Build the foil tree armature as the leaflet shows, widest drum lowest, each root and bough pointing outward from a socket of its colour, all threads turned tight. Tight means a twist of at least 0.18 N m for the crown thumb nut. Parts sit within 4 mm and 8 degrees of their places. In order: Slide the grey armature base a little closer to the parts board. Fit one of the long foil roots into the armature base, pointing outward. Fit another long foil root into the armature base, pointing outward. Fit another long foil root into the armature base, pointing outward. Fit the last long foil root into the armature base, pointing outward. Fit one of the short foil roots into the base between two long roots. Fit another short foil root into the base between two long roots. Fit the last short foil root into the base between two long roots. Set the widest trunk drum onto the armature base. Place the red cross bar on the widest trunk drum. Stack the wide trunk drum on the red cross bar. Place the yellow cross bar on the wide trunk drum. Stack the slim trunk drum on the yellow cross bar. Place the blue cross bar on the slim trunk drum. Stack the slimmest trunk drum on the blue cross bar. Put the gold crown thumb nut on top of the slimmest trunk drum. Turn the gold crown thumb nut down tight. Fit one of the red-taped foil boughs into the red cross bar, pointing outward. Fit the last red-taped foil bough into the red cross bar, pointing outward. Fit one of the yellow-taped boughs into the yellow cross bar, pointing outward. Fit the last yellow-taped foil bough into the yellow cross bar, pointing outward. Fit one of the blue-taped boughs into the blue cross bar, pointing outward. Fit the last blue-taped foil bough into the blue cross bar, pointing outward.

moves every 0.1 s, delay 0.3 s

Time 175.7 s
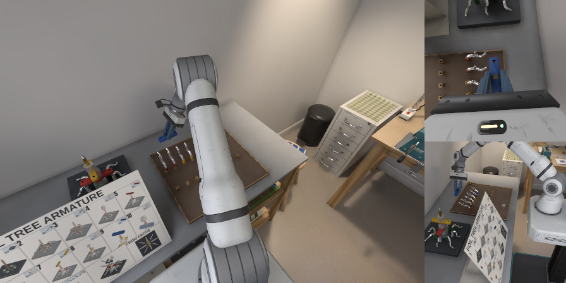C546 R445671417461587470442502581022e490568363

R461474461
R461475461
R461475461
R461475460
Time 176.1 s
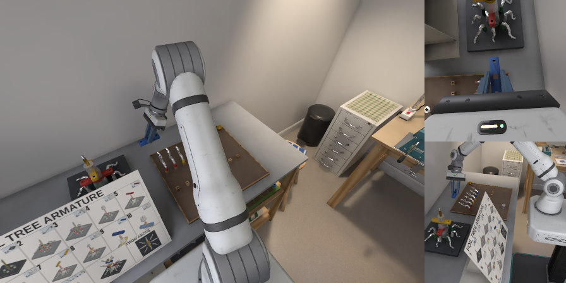C546 R429661402461587470442502581022e483557352

R462475460
R461476461500501501500
R461478462
R463481465500501501500
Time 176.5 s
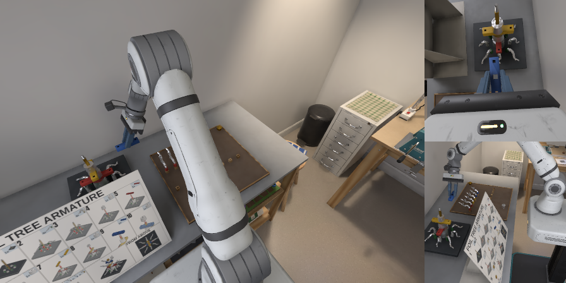C546 R413651386461587470442502581022e477548340

R466485471501501501500
R472494482
R479502492
R488505499
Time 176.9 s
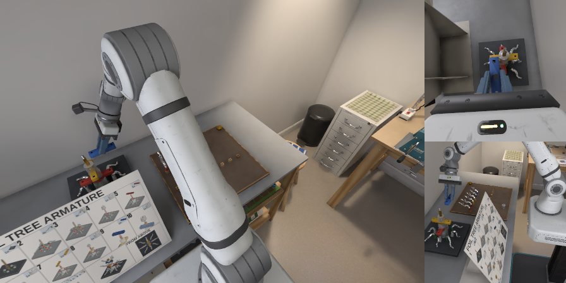C546 R398642371460587471443501582022e473542329

hold
hold
hold
hold
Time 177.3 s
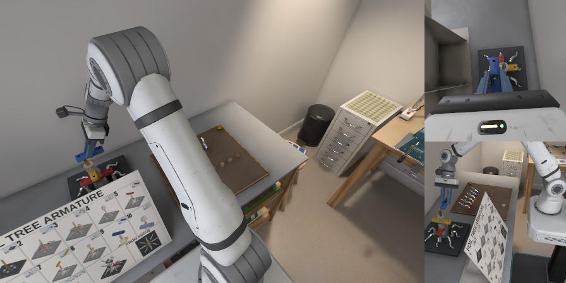C546 R391643367459587471443501582022e469543326

R493500501501500500500
R485500501
R480501502
R482501502
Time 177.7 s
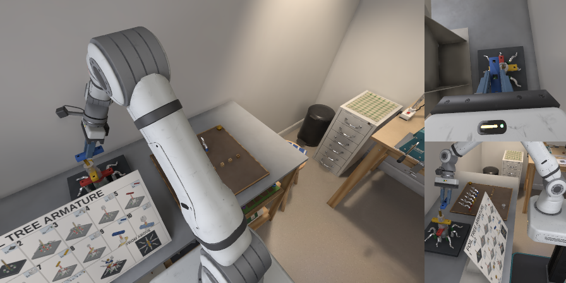C546 R391642367459587471443501582022e469543326

R488501502
R492501501500501501500
R495501500
R497501500
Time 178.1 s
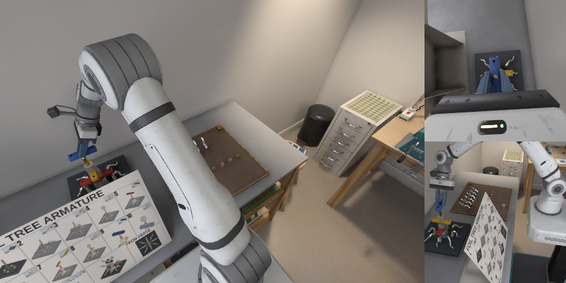C546 R384643368459587472443500582022e466546327

R499502500
R500504500
R500506500
R500506500
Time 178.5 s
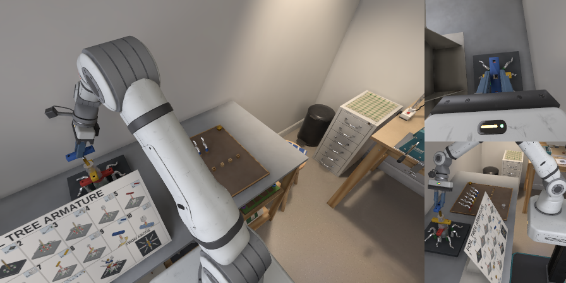C546 R382643368458587472444499583022e464547328

hold
hold
hold
hold
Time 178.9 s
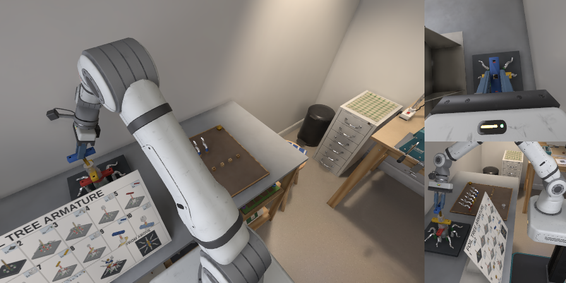C546 R382646368458586472444500583022e463548328

hold
R501504500
R501509500
R500512500
R500513500
R500517499
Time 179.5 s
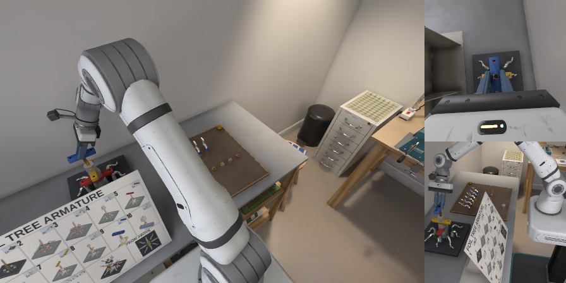C546 R382647368458586472444500583022e463548329

R501522500
R501520500
R501514500
hold
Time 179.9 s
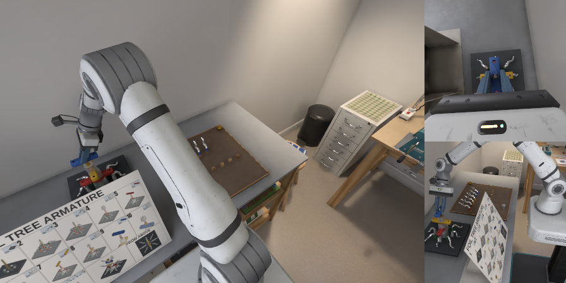C546 R382653368458586472444499583022e462550330

hold
hold
R501500500500500500511
hold
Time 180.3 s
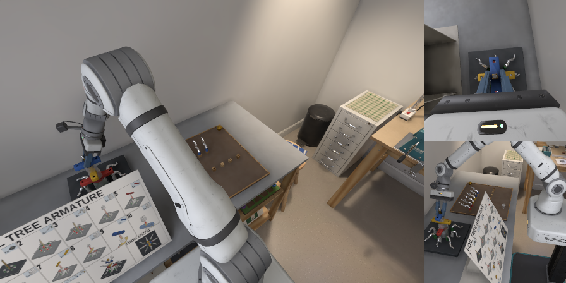C546 R382658368458586472444499583022e460552332

hold
hold
R500498500
R502491501
R505484503
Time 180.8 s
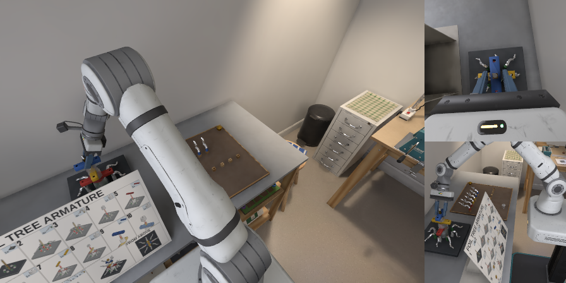C546 R382658368458586472444500583033e460553332

R509480506501499500500
R514481508501497500500
R525486510501495500500
R537493510500494500500
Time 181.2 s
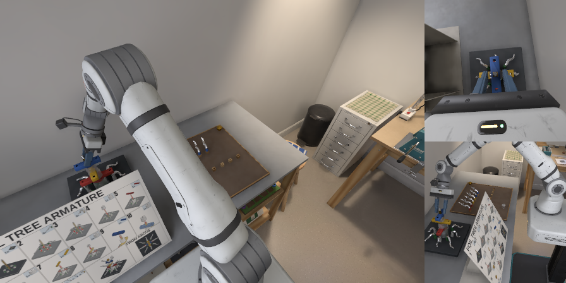C546 R383655369458586472444499583033e461551331

R548501506500492500500
R554508500500491499500
R556513495500491499500
R556515492499491499500
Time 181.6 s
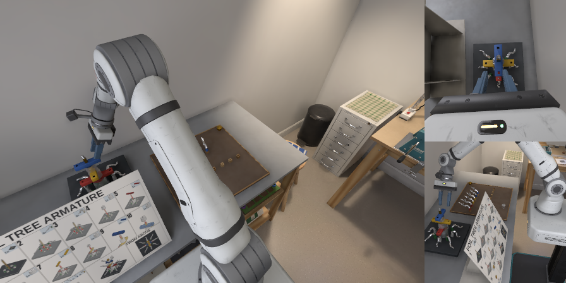C546 R394649373460587470438498579033e467547331

R555517491499490499500
R555518491499490498511
R554518491500491498500
R555518491500491499500
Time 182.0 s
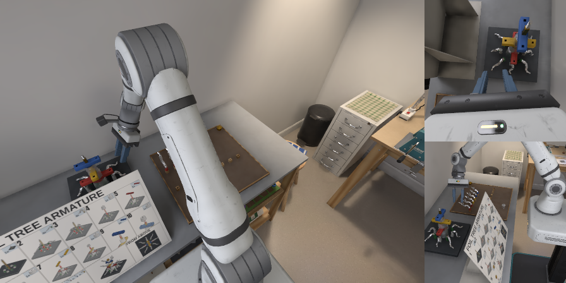C546 R417655372465587465429499570033e476544333

R555518490499491499500
R555519490499491499500
R554519490500491499500
R554519490500491500500
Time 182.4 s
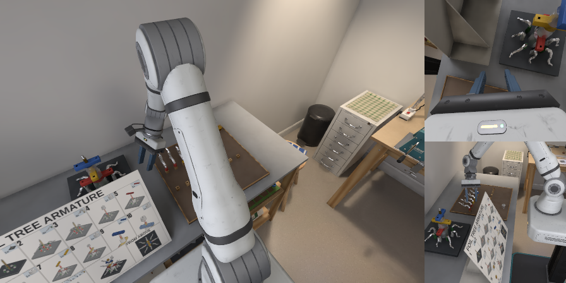C546 R436661369470587461421500562042e483542335

R554518490500491500500
R554519491500491499500
R553519490500491499500
R553519490499491500500
